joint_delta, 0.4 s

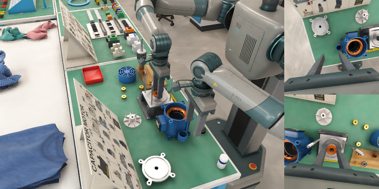R joints 98 17 -98 105 96 -83 87, 541 1 905, 0 0 -100, 0 -100 0, 43. L joints 91 55 -77 118 97 -102 -119, 520 292 976, 0 -1 -100, -5 -100 1, 62. Torso joints 634. Base. Camera 878 769 1621, -24 -71 -66, -95 32 0

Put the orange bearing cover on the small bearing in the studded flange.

R500501501501501500500514 L500500500500501500500500 B500500500
